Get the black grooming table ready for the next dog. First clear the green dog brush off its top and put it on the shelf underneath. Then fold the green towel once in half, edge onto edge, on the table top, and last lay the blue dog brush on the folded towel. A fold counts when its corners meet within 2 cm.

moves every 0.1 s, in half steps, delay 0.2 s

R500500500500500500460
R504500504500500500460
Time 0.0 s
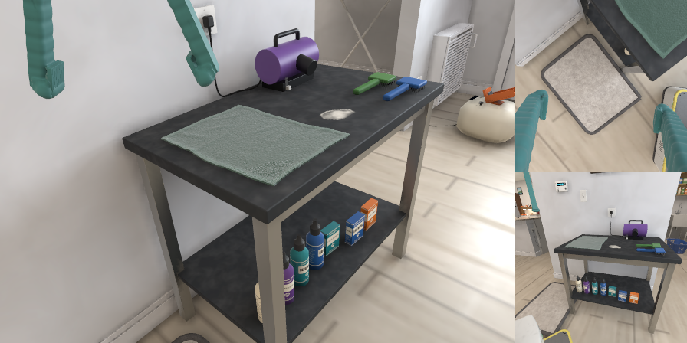C530 R455536374500600500600500504190e578442337

R511502511500498500460
R525502523502498500500
R537506538502496502460
R548508553504494502460
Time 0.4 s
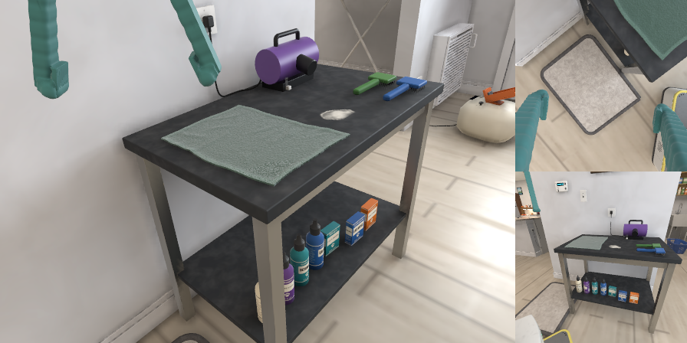C530 R456536375500600500600500504189e579441338

R560512565504492502460
R569514573506492499460
R574514578506492499460
R572516578508492499460
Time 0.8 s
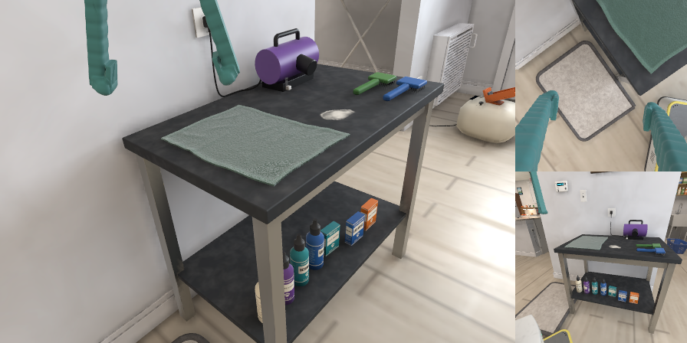C530 R465538385499600502600501509155e587438339

R574514580508492499460
R574514578508492501460
R574514580508490499463
R574514578508490499500
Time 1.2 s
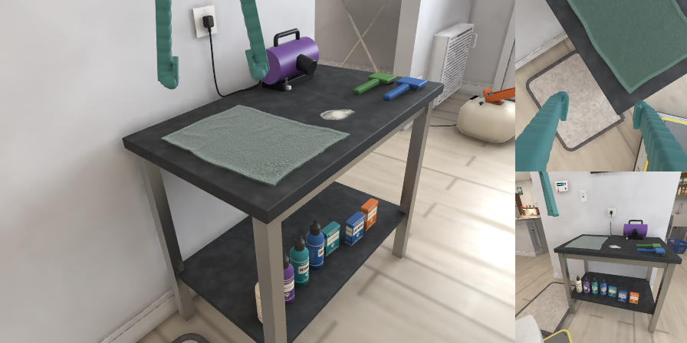C530 R483542404498600505599501516115e599435341

R572516578508492499500
R574514578508492499500
R572514580508492499500
R574514580510492499500
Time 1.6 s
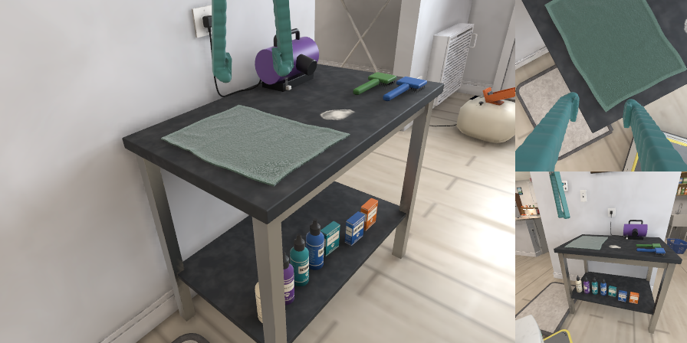C530 R498545421496600508597502522082e609432341

R574514578510492499500
R572516578508492499500
R572516580508492499500
R574516578508492497500
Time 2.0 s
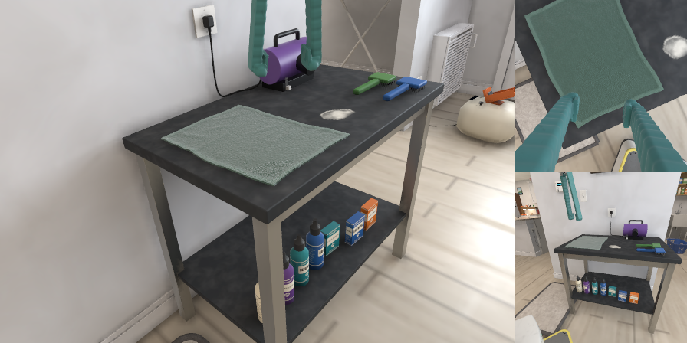C530 R514548438494599512596502529082e617431342

R574514578510492497500
R572516580510492497500
R572514578508492499500
R572516578508492499500
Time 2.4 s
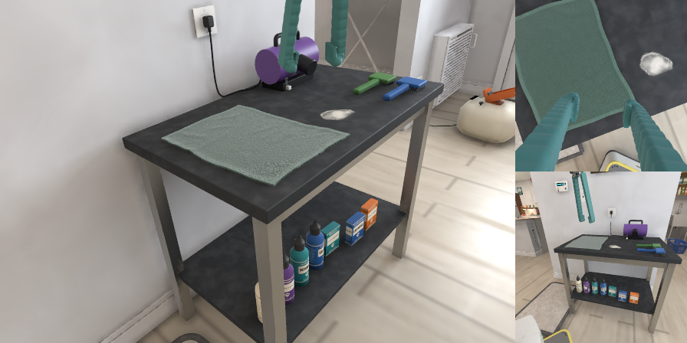C530 R529552455493599515594502535082e622430344

R574516578508492499500
R572516580510492499500
R572516580510492497500
R572514578508492497500
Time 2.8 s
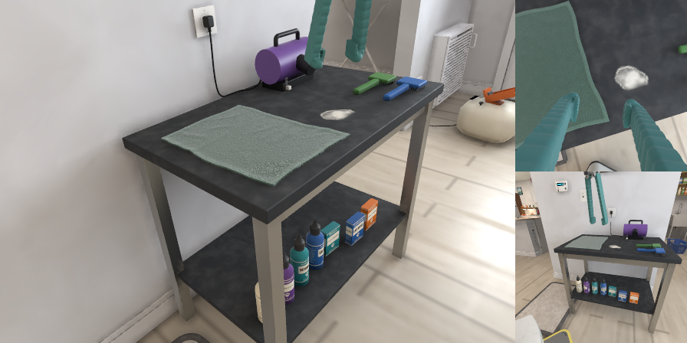C530 R545555472490598518591502541082e626430347

R572516580508492497500
R574516580508492499500
R572516578508492499500
R574516578508492497500
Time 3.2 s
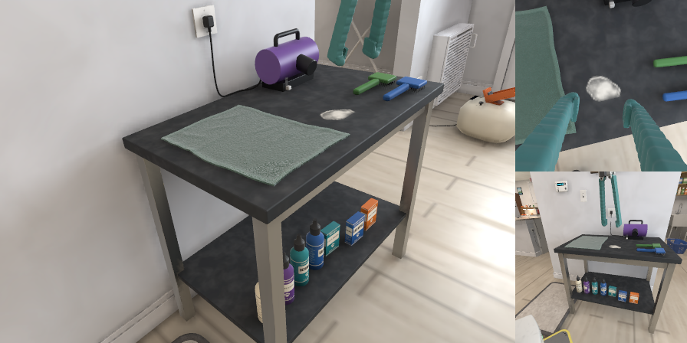C530 R560559489489597521588500547082e628431353

R572516578508492497500
R572514580508492499500
R572514580508492499500
R572516578508494499500
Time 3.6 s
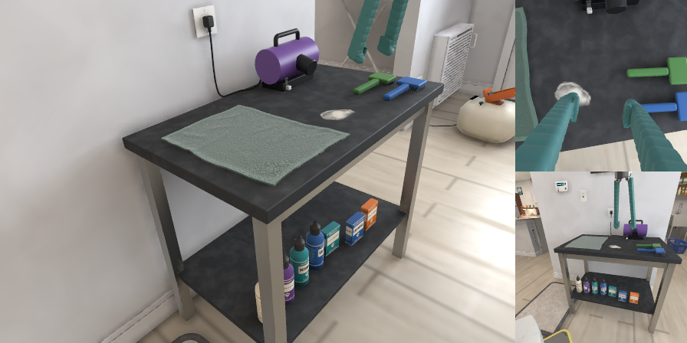C530 R575562506486596524585499553082e631433361

R572516578510494499500
R574516578510492499500
R574516578508492497500
R572516578508492497500
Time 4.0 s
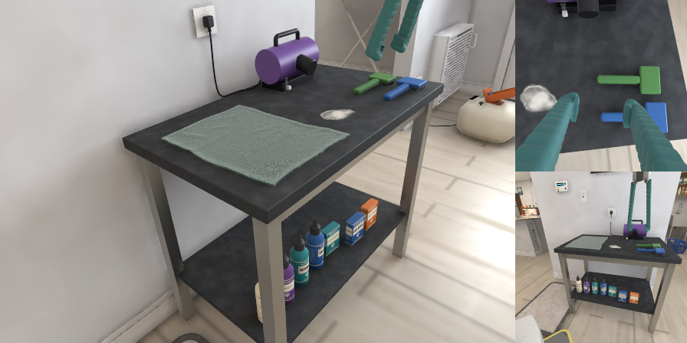C530 R591565523484595527581498558082e634435371

R567516577508494499500
R562512567506494499500
R553510556506494499500
R537508540
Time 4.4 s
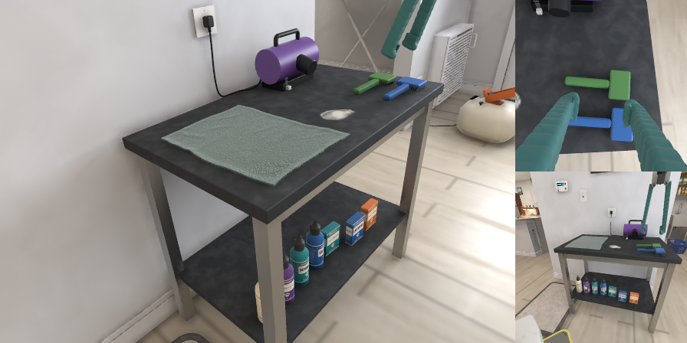C530 R606569539482594529578496563082e638439383

R525506525
R514502513504500498500
R505502505
hold
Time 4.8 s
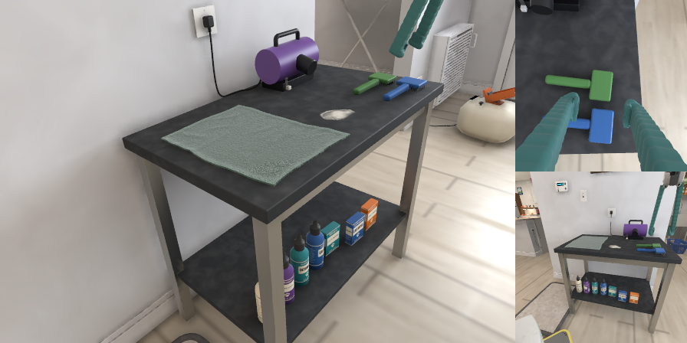C530 R613570547481593530576495565082e642442390

hold
hold
R498508502
R495520505
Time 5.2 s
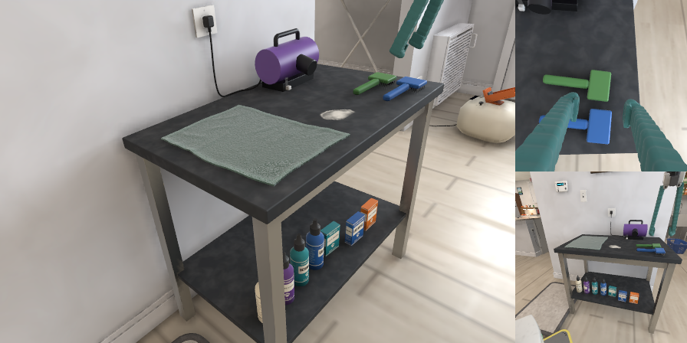C530 R613570547481593531576494565082e641442390

R489540507
R485554512
R484566516502502500500
R484566516
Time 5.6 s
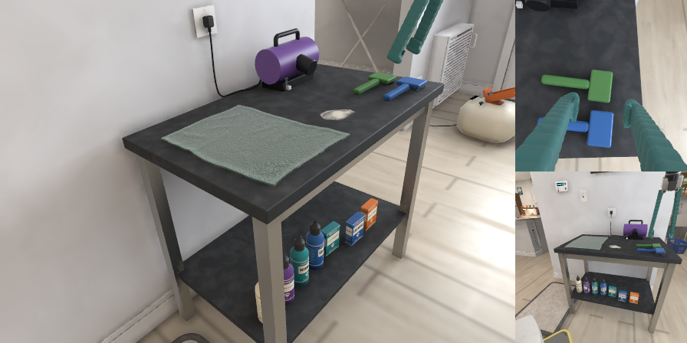C530 R611576548481593531576493565082e641443391

R485558514
R489552513
R491540511
R493528509
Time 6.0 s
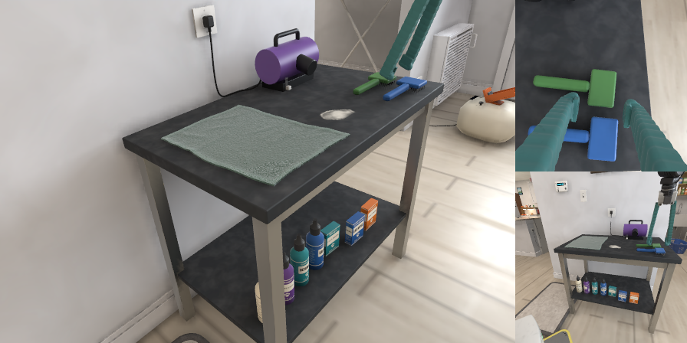C530 R608590552482593532576493564082e639446398

R497518506
R498512504
hold
hold
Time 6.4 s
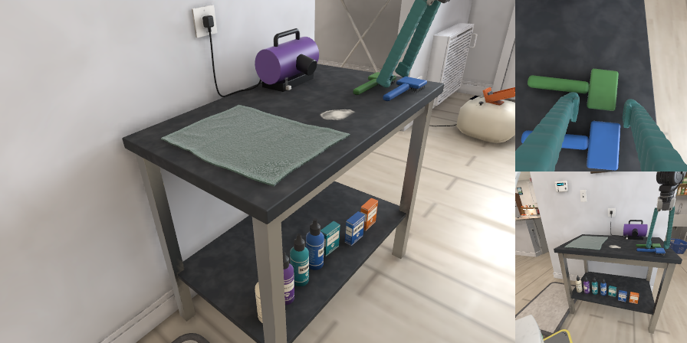C530 R607596554482593532576493564082e638448401

R500500500500500500460
R500500500
hold
hold
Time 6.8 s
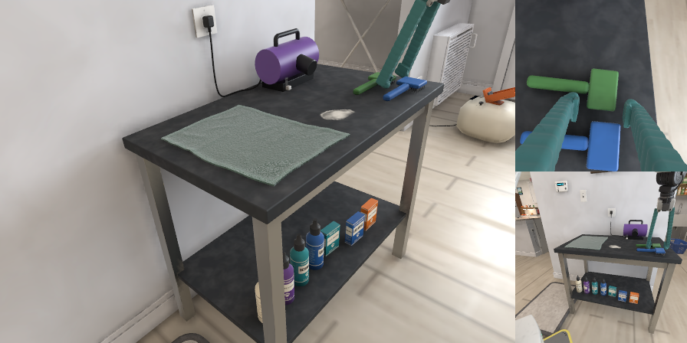C530 R607596554482593532576493564082e638448402

hold
hold
hold
hold
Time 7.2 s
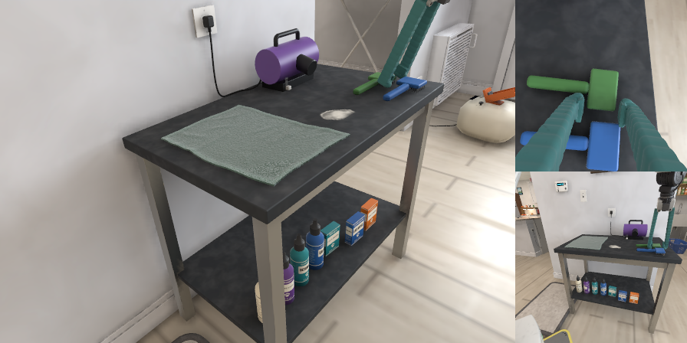C530 R607596554482593532576493564060e638448402

hold
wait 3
R500496500
R500488500
R502472498
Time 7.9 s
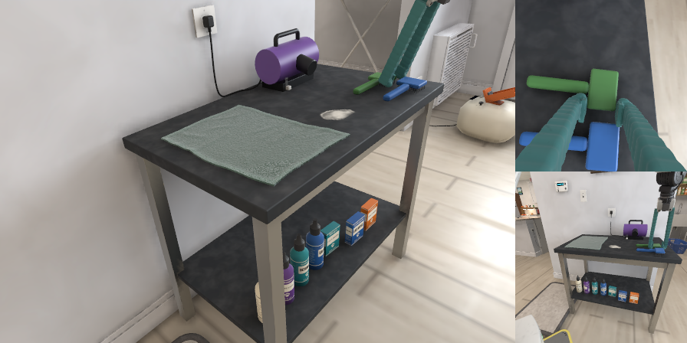C530 R607596554482593532576493564054e638448402

R505460493
R510448485
R513446470
R517450452500500498500
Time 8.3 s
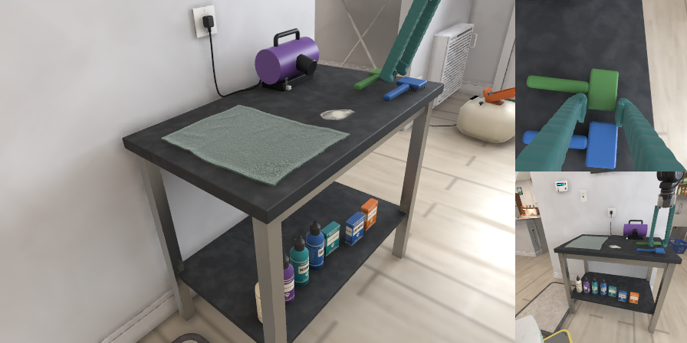C530 R607591553482593532576493564054e638447400

R516464434500500496500
R516482416499498494500
R517496401497498494500
R516508393497498494500
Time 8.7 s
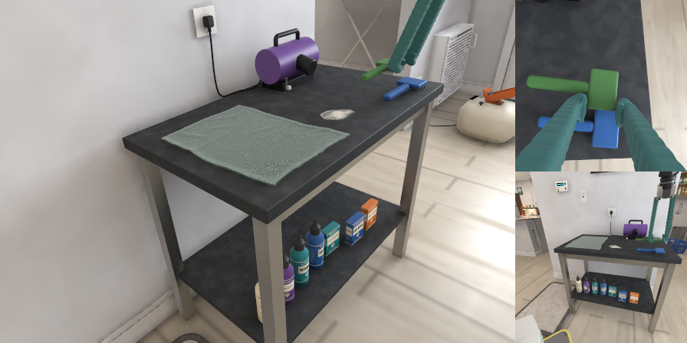C530 R610582546483593533576492564054e640442388

R516510391497498492500
R516512391495498493500
R516512391495498493500
R518512391495498493500
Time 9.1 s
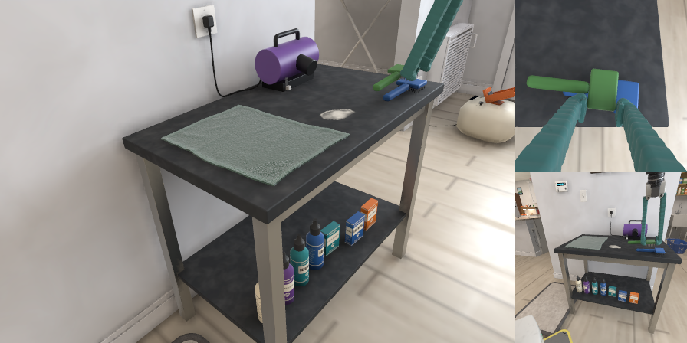C530 R614582522487593534575487565054e641434368

R516510391497498492500
R514516394495498495500
R512520400495498495500
R506532415495496495500
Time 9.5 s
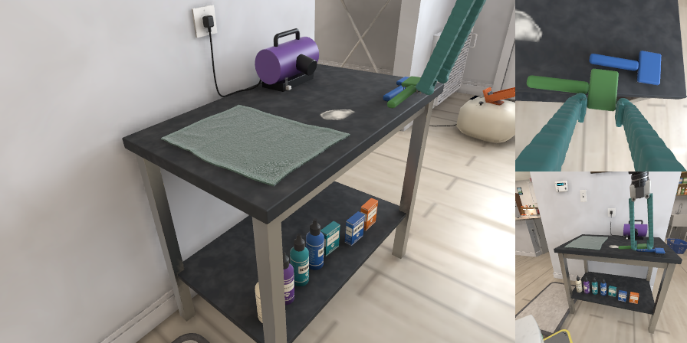C530 R618585499491594534573483566054e642430349

R498548430
R488568447498498498500
R481582460
R476592469498498500500
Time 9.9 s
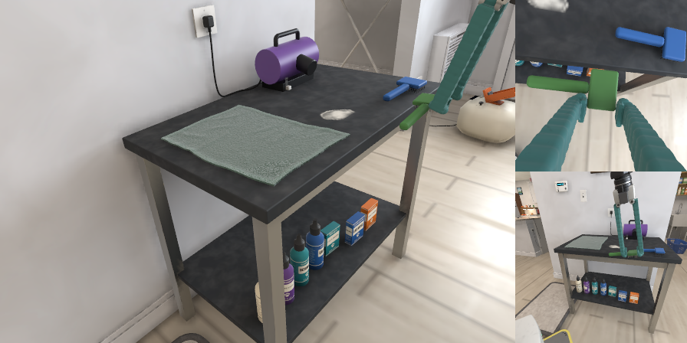C530 R619592480494594533572481567054e643428336

R473598473498496502500
R470600471500496504500
R470596469500496504500
R467592474500496504500
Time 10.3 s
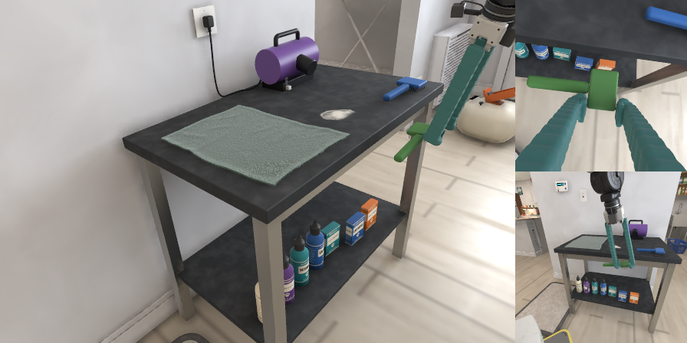C530 R614611473494594533570481568054e641429342

R459588481500498504500
R449582494501498506500
R438578505503498506500
R431576514503498506500
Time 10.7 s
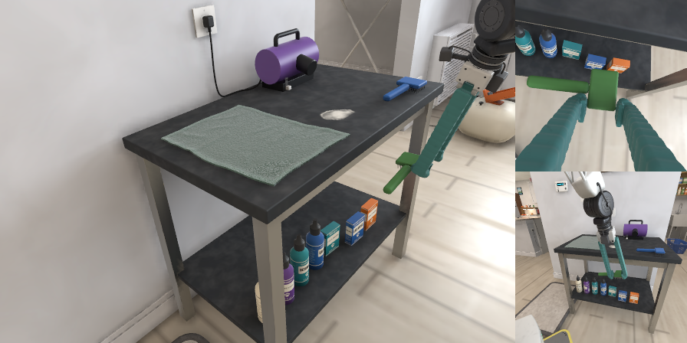C530 R607631467492594534569481569054e636431355

R424572519503498508500
R421570517505498507500
R421568511505500507500
R426558505505500507500
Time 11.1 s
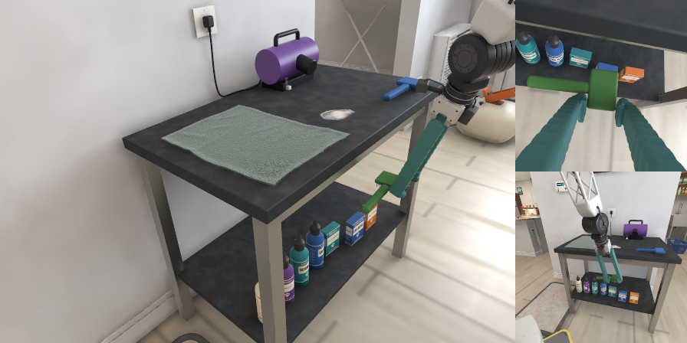C530 R594648470488593535569482570054e627437374

R440546501503498506500
R458530501501498506500
R474518501
R488508501
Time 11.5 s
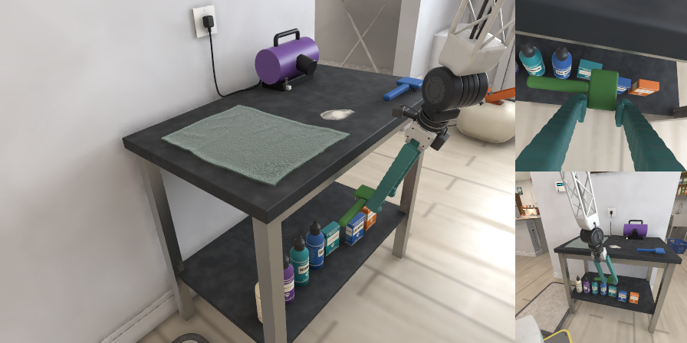C530 R580661472485591538570483569054e615445389

hold
hold
hold
R500510502
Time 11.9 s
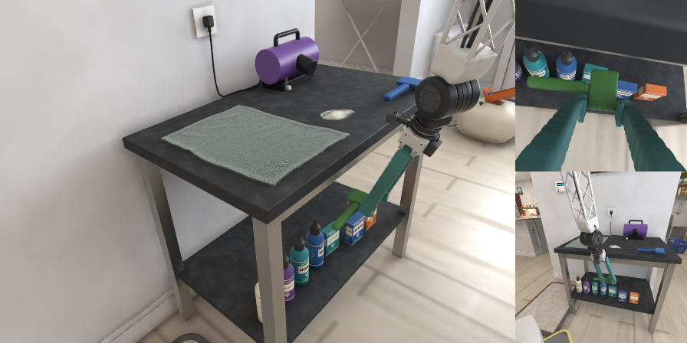C530 R576664472483591538570484570054e613447392

R499524506
R495548513500498500500
R494566517498498502500
R492586519496498502500
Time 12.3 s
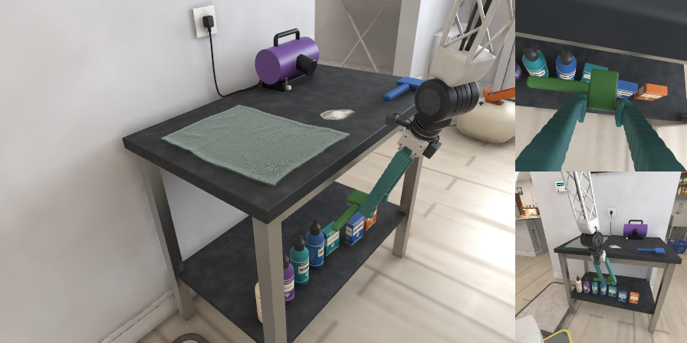C530 R576666473483591538570484570054e612448395

R492596517496498502500
R489602511494498503500
R489600507495498505500
R487600506495498505500
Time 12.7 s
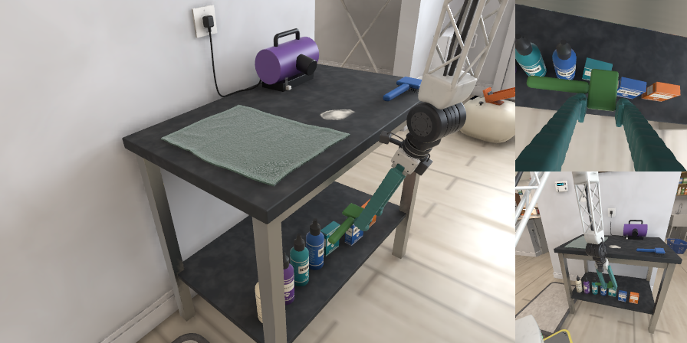C530 R575683476481592535569487571054e605461413

R486598504496498504500
R484592504496498502500
R483584508
R483572512
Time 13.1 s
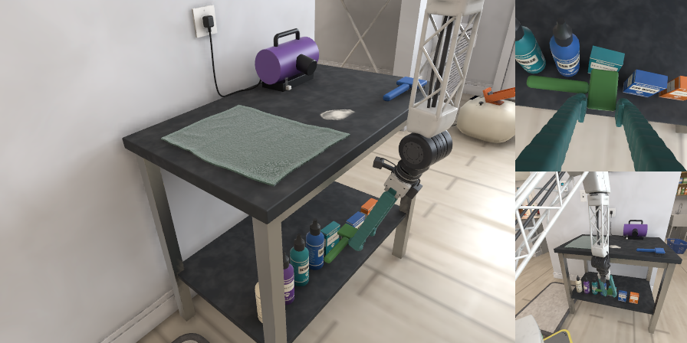C530 R572705478479593531568492573054e599479434

R487560512500500502500
R491546509
R495534505
R498520502
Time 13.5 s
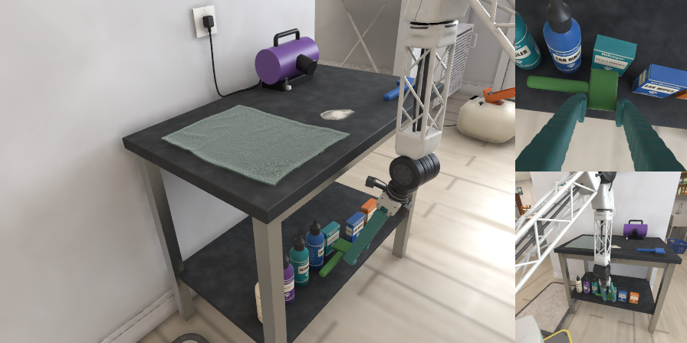C530 R568721480478593530568493573054e593494446

R500512502
R500506500
hold
R500498500
